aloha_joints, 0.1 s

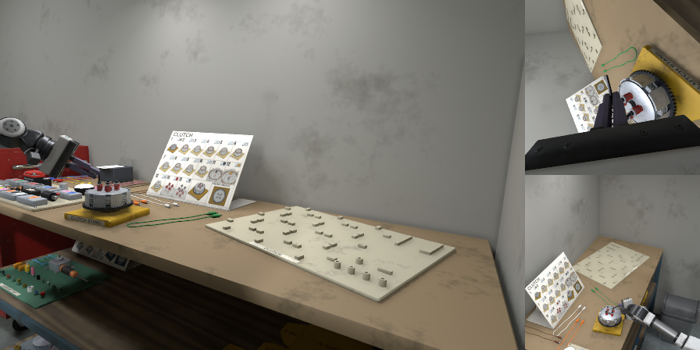R joints -95 67 89 117 77 48 -53, 723 107 148, 60 -63 -49, -35 35 -87, 4. Torso joints 680. Base. Camera 70 -730 299, 90 41 -14, 42 -91 4
[-1.666, 1.175, 1.551, 2.038, 1.352, 0.846, -0.928, 0.04, 0.680, 0.000, 0.000, 0.000]

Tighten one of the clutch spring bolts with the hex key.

[-1.630, 1.162, 1.501, 1.933, 1.204, 0.992, -0.719, 0.00, 0.680, 0.000, 0.000, 0.000]
